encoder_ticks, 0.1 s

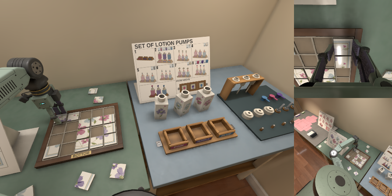R joints -74 105 93 87 74 87 -103, 716 277 36, 0 0 -100, 100 1 0, 47. Torso joints 598. Base. Camera 237 -19 513, 72 -17 -68, -23 -97 0
1209,3246,3111,3041,2894,3042,873,47,598,0,0,2048

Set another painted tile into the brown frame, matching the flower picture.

1209,3244,3113,3042,2895,3040,873,58,598,0,0,2048
